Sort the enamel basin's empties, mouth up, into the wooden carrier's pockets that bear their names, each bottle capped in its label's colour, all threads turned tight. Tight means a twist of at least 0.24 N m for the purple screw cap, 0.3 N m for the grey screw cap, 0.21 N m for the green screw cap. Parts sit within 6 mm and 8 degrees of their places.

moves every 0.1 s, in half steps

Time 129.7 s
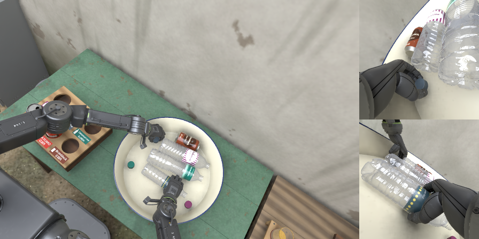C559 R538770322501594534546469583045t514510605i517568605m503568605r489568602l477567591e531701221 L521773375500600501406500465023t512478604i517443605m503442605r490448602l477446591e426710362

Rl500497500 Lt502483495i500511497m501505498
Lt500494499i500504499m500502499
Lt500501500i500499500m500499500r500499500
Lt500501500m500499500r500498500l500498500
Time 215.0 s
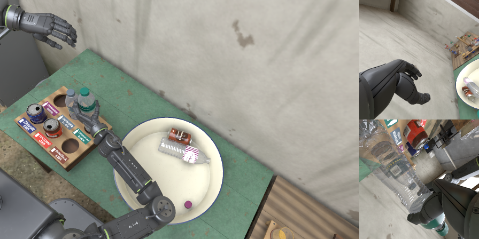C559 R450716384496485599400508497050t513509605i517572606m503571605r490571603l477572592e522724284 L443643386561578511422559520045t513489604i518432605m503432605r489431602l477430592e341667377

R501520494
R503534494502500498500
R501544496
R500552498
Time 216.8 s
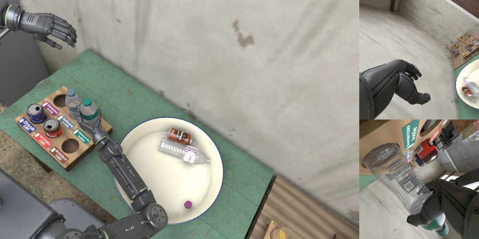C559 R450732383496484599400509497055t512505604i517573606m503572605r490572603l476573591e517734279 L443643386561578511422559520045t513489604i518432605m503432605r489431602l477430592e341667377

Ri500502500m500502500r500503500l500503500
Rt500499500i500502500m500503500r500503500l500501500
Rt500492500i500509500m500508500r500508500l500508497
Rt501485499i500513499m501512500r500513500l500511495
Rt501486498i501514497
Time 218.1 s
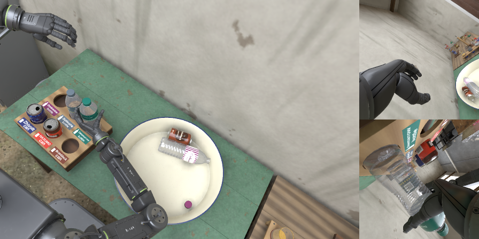C559 R450732383496484599400509497081t513491604i518587605m504586605r489587602l476586586e517734279 L443643386561578511422559520045t513489604i518432605m503432605r489431602l477430592e341667377

R501502496
R501502496t500502501
R501502494t501502501
Rt500502500
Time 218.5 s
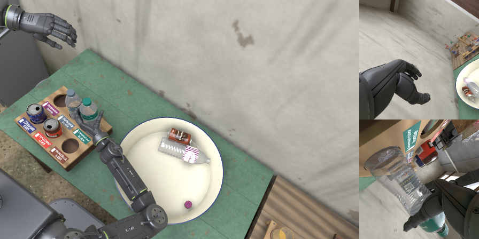C559 R450733383496484599400509497081t513493604i518587605m504586605r489587602l476586586e516734278 L443643386561578511422559520045t513489604i518432605m503432605r489431602l477430592e341667377

Rt500499500
R499498494
R499498492
R500490474498500502500
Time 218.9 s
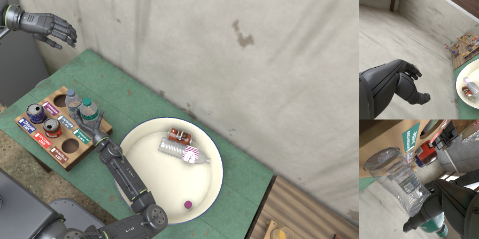C559 R450733382496484599400509497081t513492604i518586605m504586605r489587602l476586586e517734278 L443643386561578511422559520045t513489604i518432605m503432605r489431602l477430592e341667377

R502474446495500505500
R506458426488502512500
R507448420480502521500
R513446431473504530500
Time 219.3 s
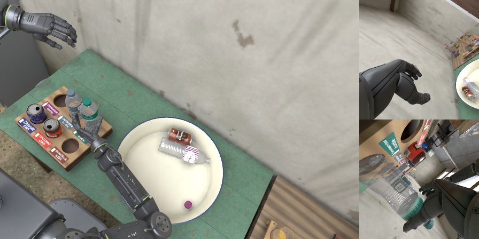C559 R451727372498491600400502498081t513492604i518586605m504586605r489587602l476586586e520733272 L443643386562578511422559520045t513489604i518432605m503432605r489431602l477430592e341667377

R523450447468506535500
R538458463466508537500
R550468480466510535500
R558476491464514535500
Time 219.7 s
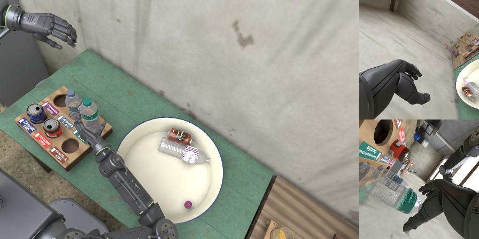C559 R456722367502508600402483503081t513492604i518586605m504586605r489587602l476586586e525729266 L443643386562578511422559520045t513489604i518432605m503432605r489431602l477430592e341667377

R561480499464516535500
R562484504462516533500
R564486508464518533500
R561490510465520531500
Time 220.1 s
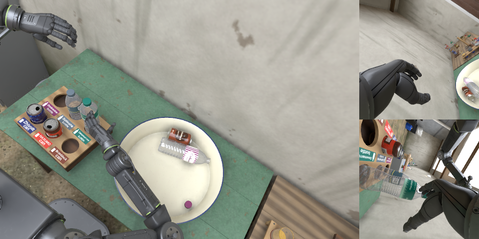C559 R466720368507528596407468517081t513492604i518586605m504586605r489587602l476586586e528724263 L443643386561578511422559520045t513489604i518432605m503432605r489431602l477430592e341667377

R561492514465522531500
R559492513463524529500
R558494515463524529500
R558494515465526529500
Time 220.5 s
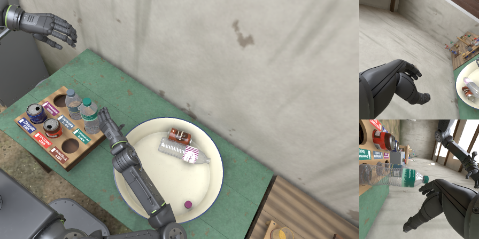C559 R475720370512547587416459534081t513492604i518586605m504586605r489587602l476586586e530720263 L443643386561578511422559520045t513489604i518432605m503432605r489431602l477430592e341667377

R556496515465528527500
R554496515465530527500
R554498517467530527500
R552500516467532527500
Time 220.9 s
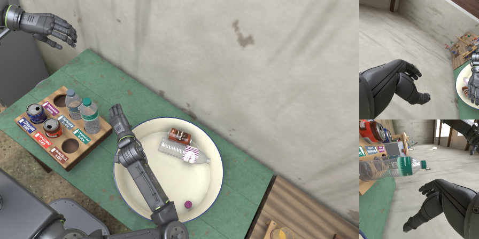C559 R484720372516564575429455554081t513492604i518586605m504586605r489587602l476586586e531718265 L443643386561578511422559520045t513489604i518432605m503432605r489431602l477430592e341667377

R552500518470532526500
R550500518470534526500
R550500518472534526500
R548502518472536526500
